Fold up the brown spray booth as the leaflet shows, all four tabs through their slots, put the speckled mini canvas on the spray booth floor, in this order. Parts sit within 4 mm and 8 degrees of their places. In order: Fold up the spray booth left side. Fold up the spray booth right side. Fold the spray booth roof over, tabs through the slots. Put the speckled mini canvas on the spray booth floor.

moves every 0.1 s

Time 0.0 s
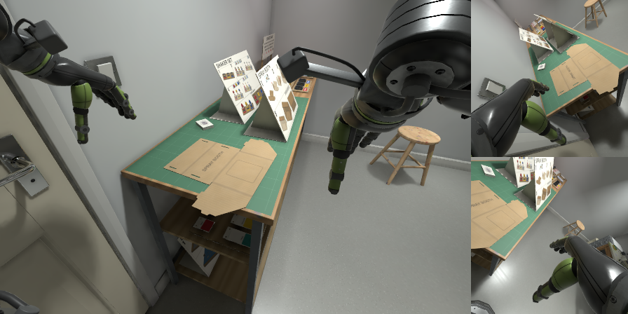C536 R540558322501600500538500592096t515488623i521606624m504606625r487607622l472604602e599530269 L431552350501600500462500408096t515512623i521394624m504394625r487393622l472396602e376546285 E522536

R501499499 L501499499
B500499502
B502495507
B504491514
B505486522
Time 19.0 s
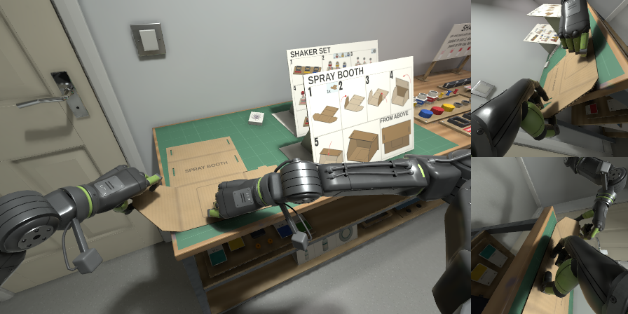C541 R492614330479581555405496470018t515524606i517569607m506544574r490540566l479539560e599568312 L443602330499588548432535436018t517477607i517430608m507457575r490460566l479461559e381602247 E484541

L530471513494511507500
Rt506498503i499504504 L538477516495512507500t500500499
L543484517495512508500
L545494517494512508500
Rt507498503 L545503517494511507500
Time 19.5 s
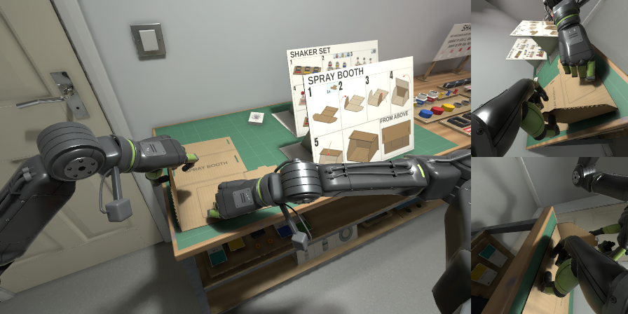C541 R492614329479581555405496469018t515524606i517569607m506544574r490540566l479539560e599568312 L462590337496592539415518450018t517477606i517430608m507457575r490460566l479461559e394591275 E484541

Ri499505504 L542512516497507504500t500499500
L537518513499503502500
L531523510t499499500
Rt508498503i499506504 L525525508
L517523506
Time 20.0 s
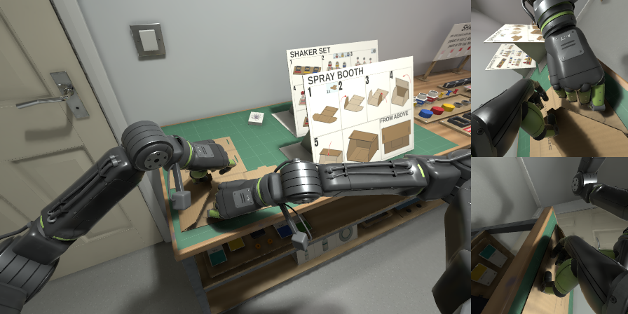C541 R492614329479581555405496469017t516524606i517569607m506544574r490540566l479539560e599568311 L484601344493594535410509457018t516476606i517430608m507457575r490460566l479461559e408593285 E484541

L511520504
Rt509498503 L506516502
Ri499506504 L504512501t501499500
Rt509497503 L502508501
Ri499507504 L500504501t501500500
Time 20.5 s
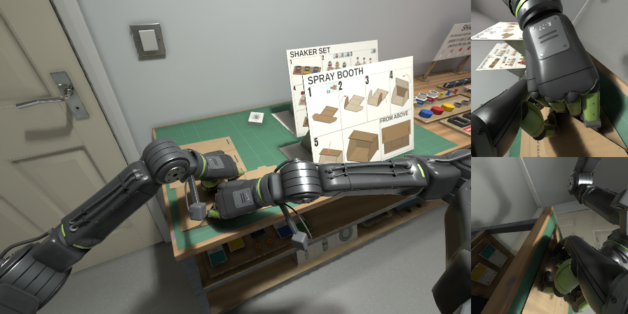C541 R492614329479581555405497469017t516524606i517569607m506544574r490540566l479539560e599568311 L488609345494593535410510457017t517476606i517430608m507457575r490460566l479461559e411597284 E484541

Rt510497503 L499502501
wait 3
Rt511497503i499508504
hold
Rt511496503 Lt500501501
hold
Rt511496503
hold
Rt512496503i499508504
hold
hold
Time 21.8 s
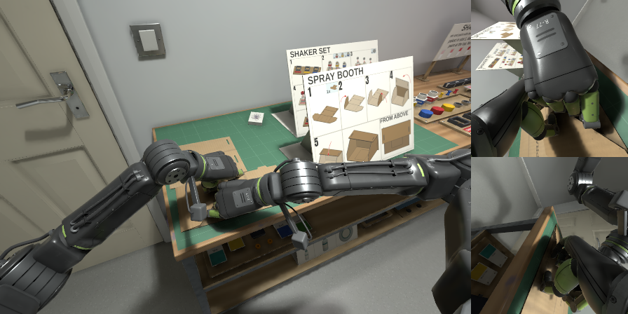C541 R492614330479581555405497469018t517524606i517571608m506544574r490540566l479539560e599568312 L488609346494593535410510457018t517476607i517430608m507457575r490460566l479461559e411597283 E484541

Rt512495503
hold
L499498500
L496491499
L492482498
L486474496
L480469494
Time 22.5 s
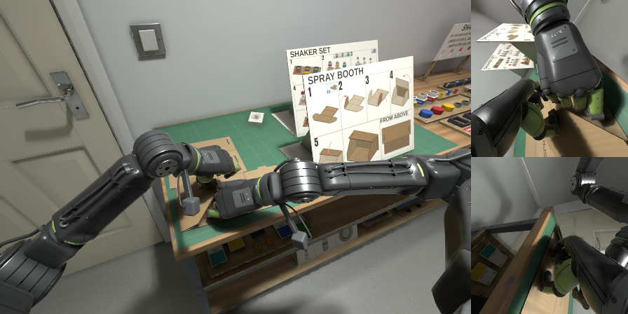C541 R492614330479581555405497469018t517524606i517571608m506544574r490540566l479539560e599568312 L485602344494593535410510457018t517476607i517430608m507457575r490460566l479461559e409594284 E484541

Ri499507504 L472469492
Rt512495504 L467471490
L463477489
L463485489
L467493490
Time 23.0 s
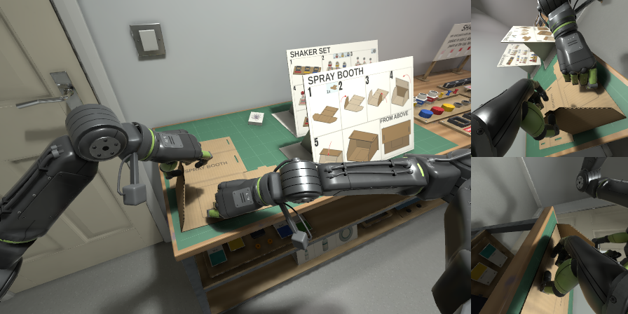C541 R492614330479581555405497469018t517524606i517571608m506544574r490540566l479539560e599568312 L467588339494593536410511457018t517477607i517430608m507457575r490460566l479461559e397588279 E484541

Rt512494503i499506503 L472500492
L480502494
L488502496
Rt512495503 L493501499
L496500500
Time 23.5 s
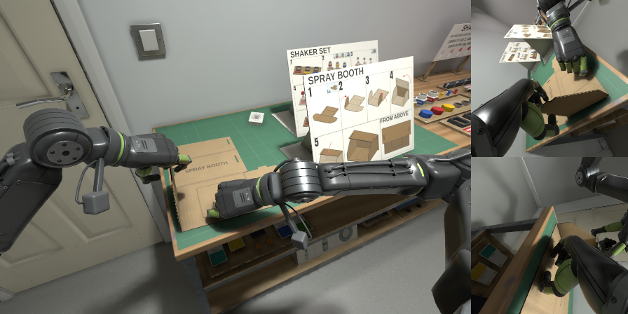C541 R492614330479581555405497469019t517524606i517571608m506544574r490540566l479539560e599568312 L457589336494593536410510457018t517477607i517430608m507457575r490460566l479461559e390589273 E484541

L497500500
Rt511495503
Ri499505503
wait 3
Rt510496503
L500501501
L500501502
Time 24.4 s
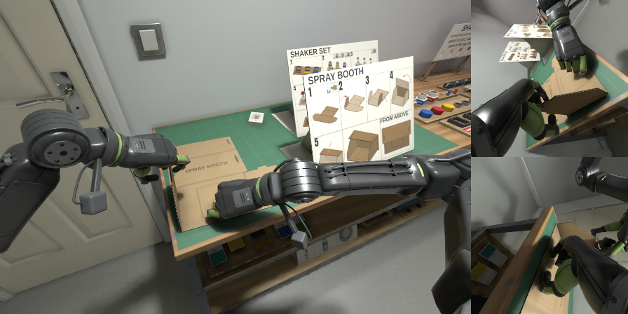C541 R492614330479581555405497469019t517523606i517571608m506544574r490540566l479539560e599568312 L457589336494593535410510457018t517477607i517430608m507457575r490460566l479461559e390589273 E484541

hold
hold
hold
Rt509497502 L498499499
L496498498
Ri499504503 L496498499
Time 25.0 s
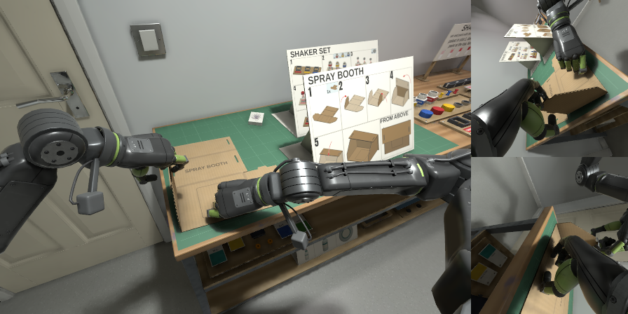C541 R492614330479581555405497469019t517523606i517571608m506544574r490540566l479539560e599568312 L456589335494593535410510457018t517477607i517430608m507457575r490460566l479461559e389588272 E484541

L497499499
hold
L499500500
hold
Rt508497502
Rt508498502
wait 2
R502509499t508495503i499506503 L506488497
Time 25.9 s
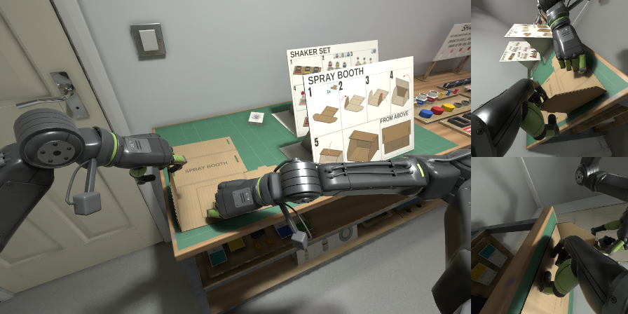C541 R492614330479581555405497469019t517523606i517571608m506544574r490540566l479539560e599568312 L455588335494593535410510457018t517477607i517430608m507457575r490460566l479461559e389588272 E484541

R502502499t508492502i499509502 L515477492
R503492499i499510502 L528479487504502503500
R506482501499502500500t506493502 L540489484507504506500
R515478509498507502500t499499501i501497499 L547500483509505507500
R525480516496512502500t494504499i501495498 L546510483510506507500
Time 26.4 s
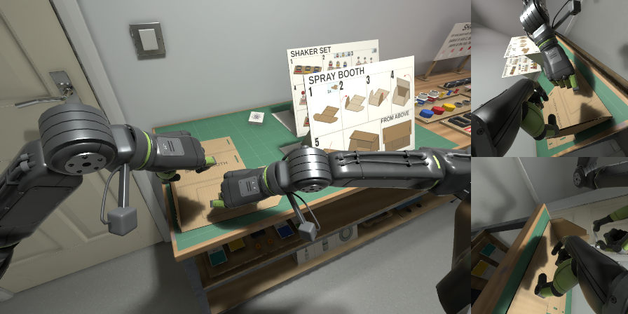C541 R497607332483583553403496476030t523516608i516578609m506544574r490540566l479539560e602565309 L474582328488588546407507464018t517477607i517430608m507457575r490460566l479461559e397583281 E484541

R531485521494514502500t493505498i500496498 L532527488508505506500
R532488523493515503500t496506499i500497499 L515542493505503504500
R531490523494515503500t498501499i500497499r500500499l500500499 L505548497504503503500
R531491522494514502500t499504499i501493498m500500497r500500497l500500498 L501546498504502502500
R533496523493515502500t500502500i501497500m500500499r499500500l500499500 L500537498503502502500
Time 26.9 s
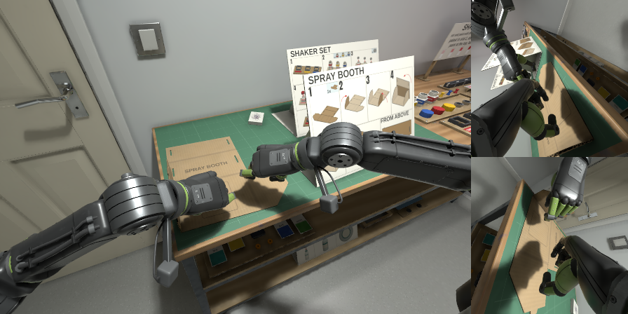C541 R515602345493589545401489505019t516523606i517570606m506544573r490540565l479539559e612561298 L481605326485583554405503469018t517477607i517430608m507457575r490460566l479461559e400595277 E484541

R533503523493515502500t500499500m500500501r500500501l500500501 L500526497
R530511520494513502500t501504499i501495499m500500499r500501499l500500499 L499513498
R526516518495512502500t500499500i499500500m500500501r500501500l501500500 L499504499501500500500
R521516514497510501500t500503499i500497499m500500499r500500499l500500499
R515512509498507500500t500499501i499503501m500500501r500500501l500500501
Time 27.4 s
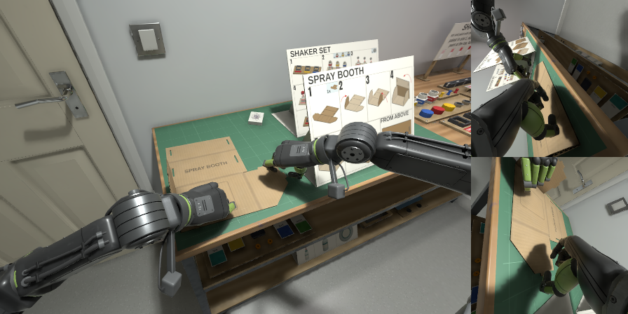C541 R530609355499593537405488528016t517525606i517568607m506544573r490540565l479539559e616562291 L481610326484582556405502470018t517477607i517430608m507457575r490460566l479461559e399599274 E484541

R507506504m500500501
R502501501500501500500r500500501
R499499499
hold
R499499499500500500500
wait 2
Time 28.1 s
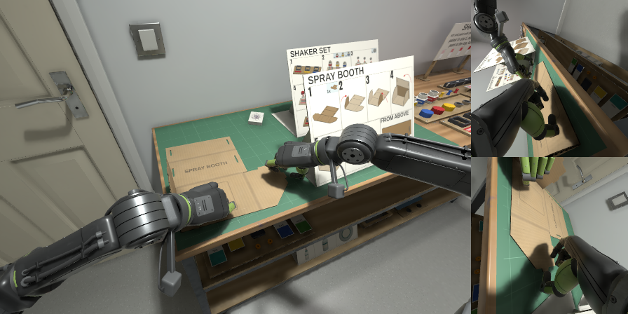C541 R531610356499593536405488530018t517524607i517570607m506544574r490540566l478539560e617562290 L481610326484582556405502470018t517477607i517430608m507457575r490460566l479461559e399599274 E484541

hold
hold
hold
R498498498 L499498498
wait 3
R498504500 L499504499
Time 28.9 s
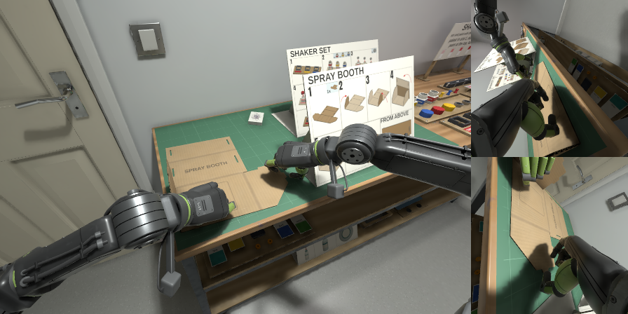C541 R531610355499593536405488530018t517524607i517570607m506544574r490540566l478539560e616562290 L481610325484582556405502470018t517477607i517430608m507457575r490460566l479461559e399599274 E484541

R498508500 L499508499
R498509499 L499510499
R499508499 L499510499
R498506498 L499509498
R495502498 L499509499t501500500
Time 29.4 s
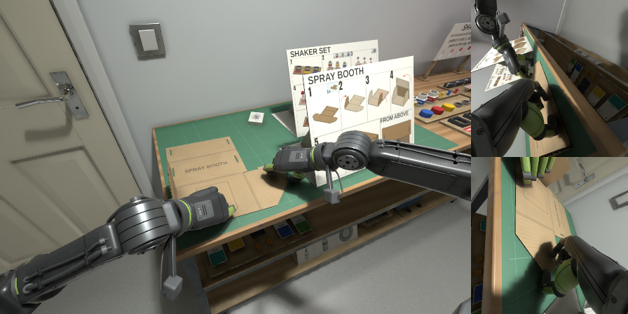C541 R530614356499593536405488530018t517524606i517570607m506544574r490540566l478539560e616563292 L481614326485581556405503470018t516476606i517430607m507457575r490460566l479461559e398601272 E484541

R492501497 L499510499i500500501
R490500497 Li500500501
R490498497 Lt503501501
R492495498 Lt503501502
R493490498t505503498
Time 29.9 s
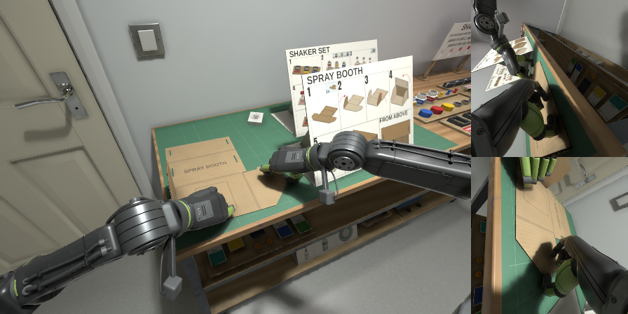C541 R527614355500593536405488530021t514521609i517570607m506544574r490540566l478539560e614563293 L480614326485581557405503470017t515476605i517431606m507457575r490460566l479461559e397601271 E484541

R493485498t505504497 Li500498502
R491478497t506505496e498493504 Lt504501502
R488474496t506506496e497493505
R485473494t506507495e496494507 Li499498503
R487475496t501502499 Lt505502502
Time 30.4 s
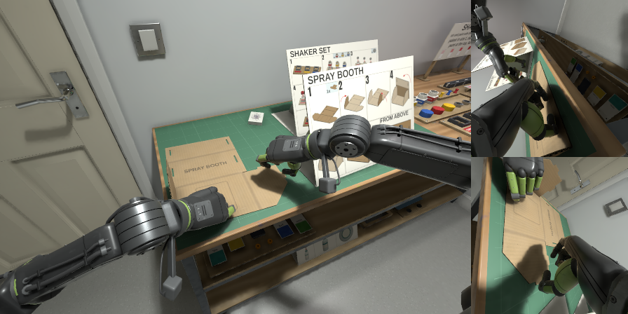C541 R524603354499593536405488529017t519525605i517570607m506544574r490540566l478539560e614560295 L481614326485581557405503470017t515475605i517430607m507457575r490460566l479461559e398601272 E484541

R490480497t498499501 Lt505502503
R491486498t498498502 Lt506502503
R494492499 Lt506502503i499497503
R496496500t499499501
R498498500
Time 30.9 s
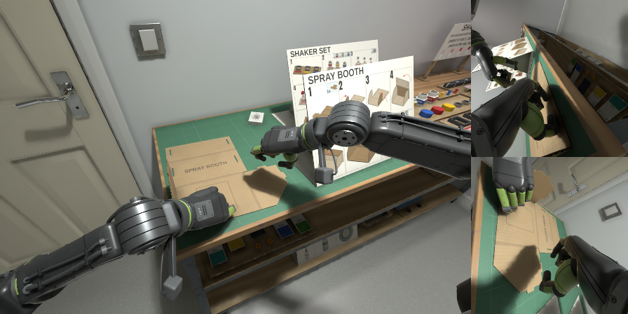C541 R520596353499593536405488530018t517524606i517570607m506544574r490540566l478539560e612559298 L481613326485581557405503470017t515475606i517431607m507457575r490460566l479461559e398601272 E484541

Lt507503503
Li499496503
hold
Lt508503502
Li499495503
hold
R500501501 Lt509503502
Lt509504503
Li499494503
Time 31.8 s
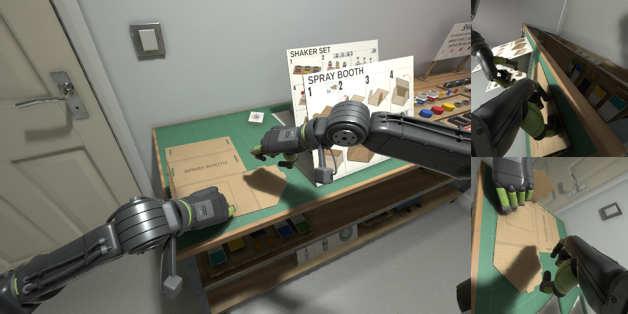C541 R520596353499593536405488530018t517524606i517570607m506544574r490540566l478539560e612559298 L481613326485581557405503470017t516476606i517431608m507457575r490460566l479461559e398601272 E484541

R499499500
Lt509504503
R503502502
R512509505 Lt510504503
R519518507
R521525507 Li499495503
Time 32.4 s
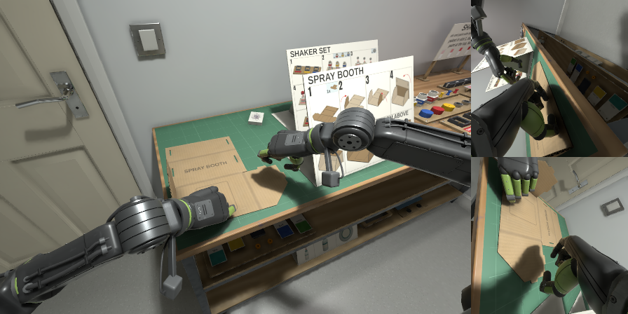C541 R525601355499593536405488530018t517524606i517570607m506544574r490540566l478539560e614560295 L481613326485581557405503470018t516476606i517430608m507457575r490460566l479461559e398601272 E484541

R516528505500499500500
R508528503
R503523501
R500515500
R498508500 Lt510504503i499496502
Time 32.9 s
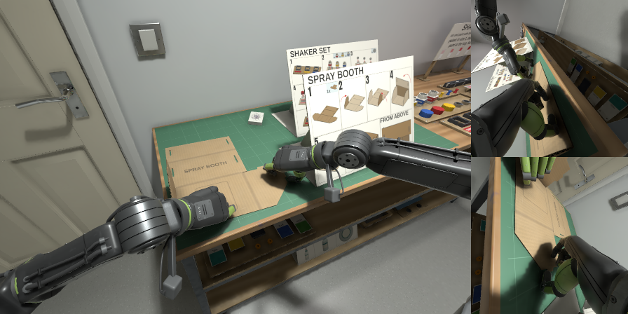C541 R530614356499593536405487529018t517524606i517570607m506544574r490540566l478539560e616563292 L481613326485581557405503470018t516476606i517429608m507457575r490460566l479461559e398601272 E484541

R496503499
R493502498
R489501497
R489500496
R490498497t503500500 Li500497501
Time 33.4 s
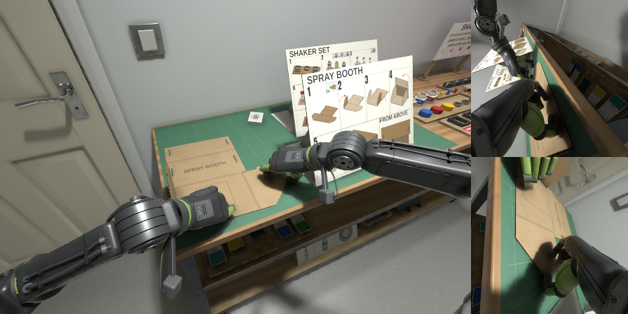C541 R527614355499593536405488529020t513522608i517570607m506544574r490540566l478539560e614563294 L480613326485581557405503470019t517477606i517429608m507457575r490460566l479461559e398601272 E484541

R491494498t505501499
R492488498t506503498 Lt511503502
R492481497
R490476496t506505496 Lt510503503
R487474495t506506496 Lt506502502i500499500
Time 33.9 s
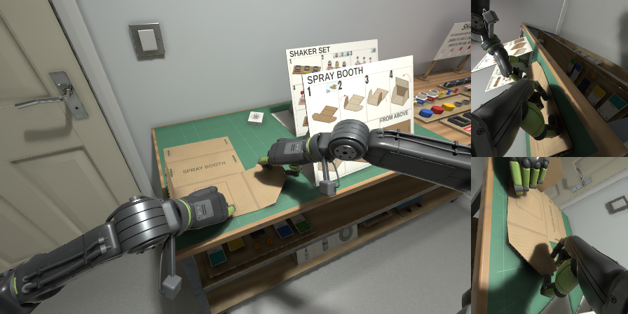C541 R525606355499593537405488529022t514520608i517570607m506544574r490540566l478539560e614562294 L480613326484581556405502470020t517477606i517429608m507457575r490460566l479461559e397601272 E484541

R484474494t507507496e495493508 Lt501498500i500503499m500500498r500500499l500500499
R483478493e494492510 Lt500495499i501505498m500500497r500500497l501500497
R483484493t508508496 Lt500494499i501506498m500500497
R490489497500501500500t500501500 Li501506499m500500497r500500497l501499497
R496493499t497498502 Lm500500497r500500497
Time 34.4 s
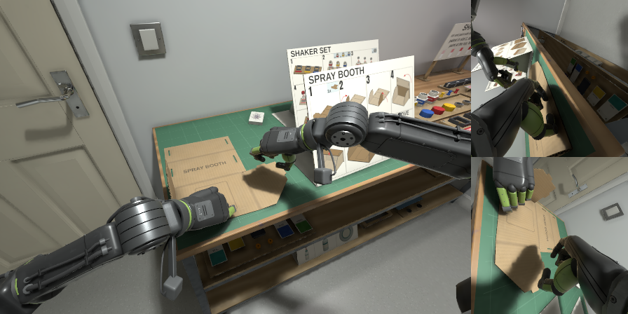C541 R520597353499593536405488529016t520527604i517570607m506544574r490540566l478539560e612559298 L481614326485581556405503470015t515474604i517431605m507456570r490460562l479460556e398601272 E484541

R499497500t496497502 Lm500500497r500500497l500500498
Lt502498501i500503501m500500497r500500497l500500498
Rt499499501 Lt502500501i500501501m500500497r500500497l500500498
Li500500502m500500497r500499498l500499498
Lt502502502m500499499r500498500l500499500
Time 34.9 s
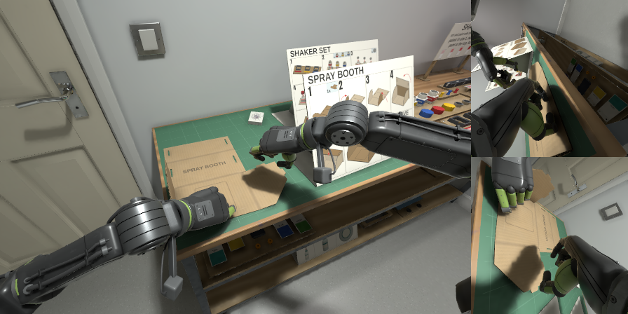C541 R520597353499593536405488529018t517524606i517570607m506544574r490540566l478539560e611559298 L481614326485581556405504470013t515472604i517432605m507456566r490460558l479459553e398601272 E484541

R504502501 Li500499502m500500502r500499501l500500501
R513508505500499500500 Lt502503502m500500503r500500503l500501503
R518517507 Lm500500504
R520525507 Lm500500503r500500503l501501503
R515528505 Li499498502m500500503
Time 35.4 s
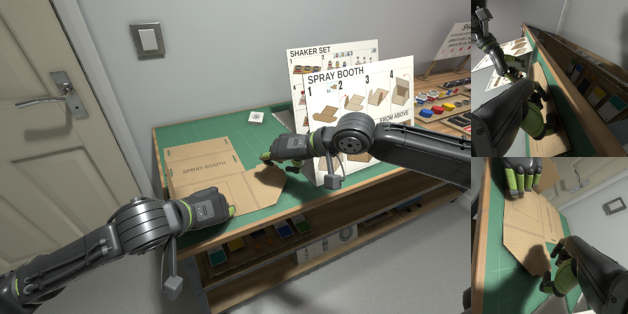C541 R528605356498593536405487528018t517524607i517570607m506544574r490540566l478539560e615560294 L481614326485581556405503470013t515473605i518433605m507456570r490459562l479461557e398601272 E484541

R508527503 Lr500500502
R503522501 Ll500500501
R500515500 Lm500500501r500500501
R498508499 Lt502503502l500500501
R496504499 Lr500500501
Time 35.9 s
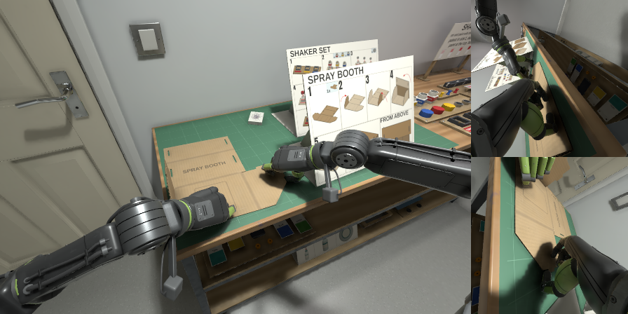C541 R529614356498593536405487528018t517524606i517570607m506544574r490540566l478539560e615563293 L481614326485581556405503470013t515473605i517432605m507456572r491459564l479461558e398601272 E484541

R493502498 Lm500500501
R487501496t500499500
R487500496t501499500
R490498497
R492494497t504502499
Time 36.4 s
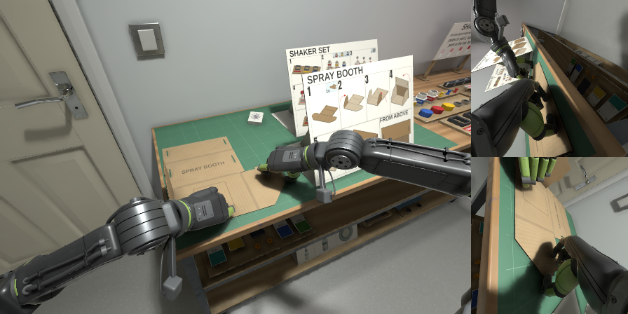C541 R526614355499593536405488528021t513521608i517570607m506544574r490540566l478539560e614563295 L480614326485581556405503470014t515474605i518433605m507456573r491459565l479461558e398601272 E484541

R492488497t505503498
R491482496t506504497
R490477495
R487474495t507505497
R485475494t507506497
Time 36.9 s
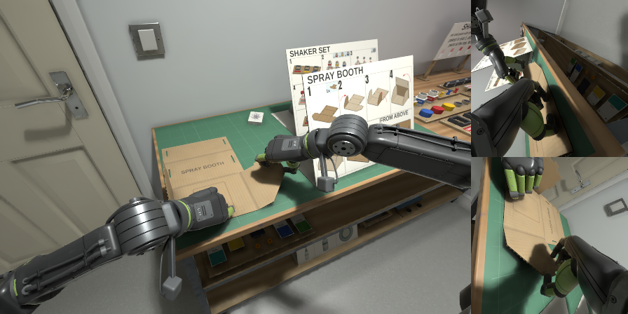C541 R523603355499593536405488528021t514521607i517570607m506544574r490540566l478539560e613561296 L480614326485581556405503470014t515474605i518433605m507456573r491459565l479461558e397601272 E484541

R484478493t507506497
R485485494t507506498
R488491495t507506498
R491496496t507505499
Rt507505500
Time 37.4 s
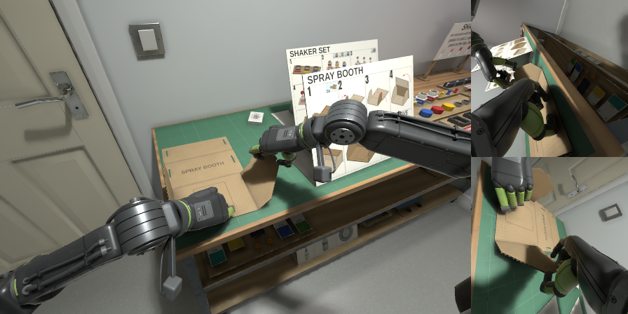C541 R519596353499593536405488528018t516524604i517570607m506544574r490540566l478539560e611560299 L480614326485581556405503470014t515474605i518433605m507456573r491459565l479461558e398601272 E484541

hold
Rt507504501
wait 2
R502505499500497506500t507503501
R509508501502493512500
R514512502503493514500t507503501
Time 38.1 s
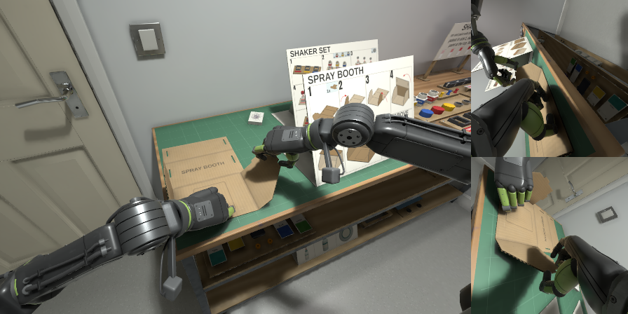C541 R521597354489592537405479523018t518525606i517570607m506544574r490540566l478539560e614561294 L481614326485581556405503470014t515474605i518433605m507456573r491459565l479461558e398601272 E484541

R516515503503494513500
R515521507502495511500t504502501
R512526511502496508500t501501500
R504521508t500500501
R496512502501500501500t495498500
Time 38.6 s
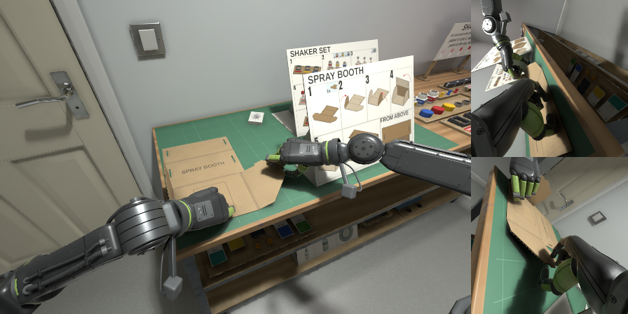C541 R527608358471587539408463514015t523527607i517570607m506544574r490540566l478539560e618563287 L481614326485581556405503470014t515474605i518433605m507456573r491459565l479461558e398601272 E484541

R490505497t494497500
R486500496
R486492496
R487485497e497493507
R485477497500497497500e494493510
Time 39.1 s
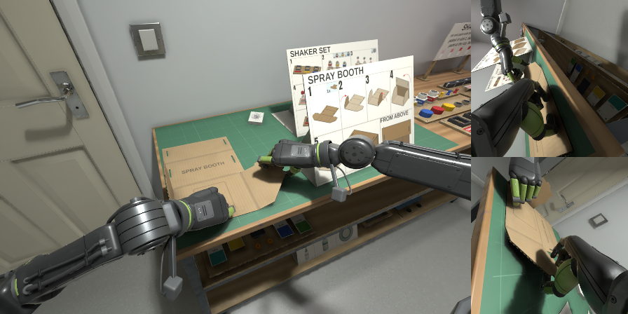C541 R521606356471587539408463514019t517524607i517570607m506544574r490540566l478539560e617563290 L481614326485581556405503470014t515474605i518433605m507456573r491459565l479461558e398601272 E484541

R481470496500492494500e491494516
R474470493500490492500t500500499
R467471492500489491500
R460477490500489491500
R456484488500488491500
